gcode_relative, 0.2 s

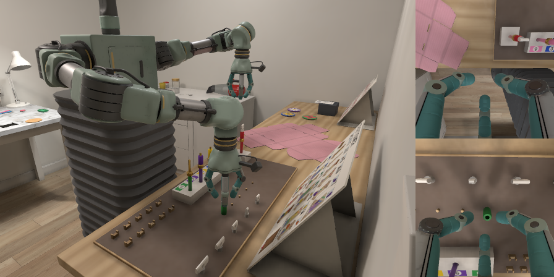R 542 -88 865, 1 0 -100, -49 -87 0, 39, tips 0 -28 146, 24 14 146, -23 14 147. L 364 352 1058, -1 0 -100, 50 -87 0, 35, tips 0 26 146, 22 -13 147, -22 -13 146. Base. Camera 846 -640 1274, -51 78 -35, 84 54 0

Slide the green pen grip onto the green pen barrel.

T1 G91 G1 X0.7 Y-2.0 Z-0.4 A0.0 B0.0 C0.0 S38.7
T2 G91 G1 X-0.3 Y-1.8 Z0.4 A0.0 B0.0 C0.0 S35.6
